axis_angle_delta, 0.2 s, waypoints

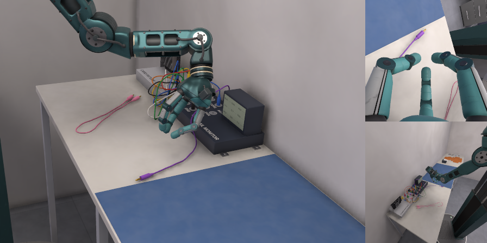R 244 -390 110, -64 17 -75, -13 94 33, 22, tips 0 -19 152, 17 10 153, -16 9 153. Base. Camera -589 -1072 677, 71 54 -45, 63 -77 6

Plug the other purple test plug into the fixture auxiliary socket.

position: -2.7 -1.1 -3.4; rotation: 0.38 0.69 0.62 3.2; thumb: 0.0 0.0 0.0; index: 0.0 0.0 0.0; middle: 0.0 0.0 0.0
base: 0.0 0.0 0.0
